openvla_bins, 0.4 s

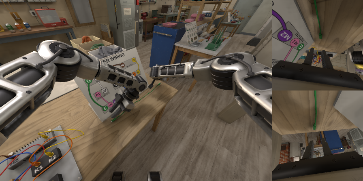R 183 -95 690, 36 1 93, -88 -34 34, 27. L -122 119 475, -65 72 22, 47 62 -63, 27. Base. Head 0 45. Camera 1293, 0 -71 -71

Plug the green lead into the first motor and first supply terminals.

128 153 152 128 128 128 62 129 152 152 128 128 128 62 128 128 128 128 128
